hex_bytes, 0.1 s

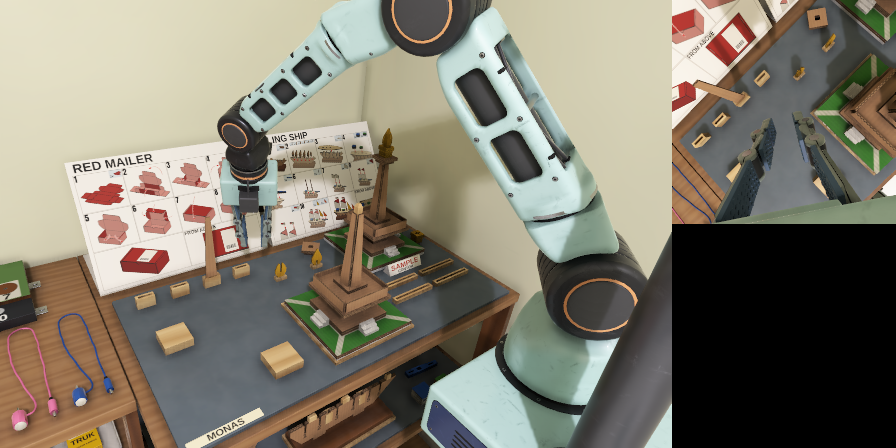R -129 476 799, -2 93 36, 100 -1 9, 27. Base. Camera 674, 4 48 88, 100 -8 0

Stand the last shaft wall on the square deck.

87674687D89782369DCD9800800800
